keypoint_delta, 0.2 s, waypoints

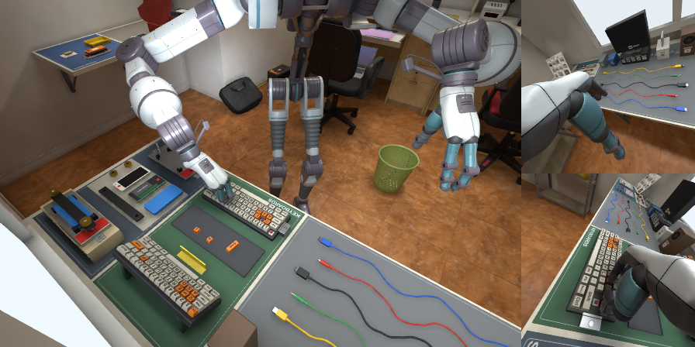R -141 689 611, 4 99 13, 71 6 -70, 9, tips 24 37 133, 26 79 135, 9 54 93. L 400 432 479, 0 100 0, -8 0 100, 119, tips 21 14 152, 30 -130 154, 6 -130 154. Base. Camera 722, -1 70 72, 100 1 0

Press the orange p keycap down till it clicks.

R501513499499500501499500501t500500500i500500500m499500500 L500500500 B500500500
